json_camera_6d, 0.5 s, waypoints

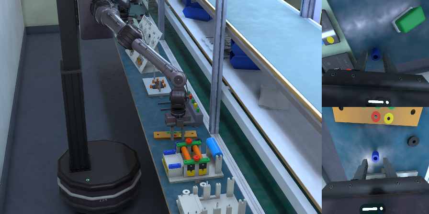R 76 137 2199, 0 88 48, 98 -9 17, 38. L -263 -515 3459, -1 88 47, -16 46 -87, 38. Base. Camera 1238, 0 -88 -48
{"right": {"position": [0.076, 0.137, 2.199], "rotation": [-0.190, -0.468, 0.863, 0.982, -0.090, 0.167], "gripper": 0.038}, "left": {"position": [-0.263, -0.515, 3.459], "rotation": [0.988, 0.079, -0.134, -0.156, 0.465, -0.872], "gripper": 0.038}, "base": [0.000, 0.000, 0.000]}

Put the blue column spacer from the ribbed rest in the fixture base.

{"right": {"position": [0.075, 0.137, 2.199], "rotation": [-0.190, -0.467, 0.863, 0.982, -0.091, 0.167], "gripper": 0.038}, "left": {"position": [-0.264, -0.512, 3.461], "rotation": [0.988, 0.075, -0.134, -0.153, 0.471, -0.869], "gripper": 0.000}, "base": [0.000, 0.000, 0.000]}
